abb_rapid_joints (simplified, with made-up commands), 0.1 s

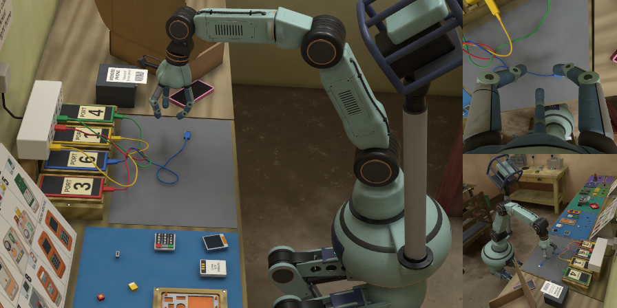R joints 14 12 74 8 75 123, 544 -100 109, 10 5 -99, -75 -65 -11, 50, tips 0 -33 147, 29 16 147, -28 16 147. Torso joints 20. Base. Camera 556 1529 1227, -9 -79 -61, -99 5 9
MoveAbsJ [14.5,12.0,74.2,8.2,75.2,123.4], v10, fine, tool0;
g_MoveTo 49.7;
Set_thumb [0.0,-32.8,146.6];
Set_index [28.6,16.3,146.7];
Set_middle [-28.4,16.2,146.9];
Set_torso [19.9];
Set_base [0.0,0.0,0.0];

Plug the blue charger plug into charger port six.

MoveAbsJ [16.4,10.7,80.7,8.4,74.2,134.2], v300, fine, tool0;
g_MoveTo 49.8;
Set_index [28.8,16.6,146.7];
Set_middle [-28.5,16.2,146.8];
Set_base [0.2,0.0,0.0];
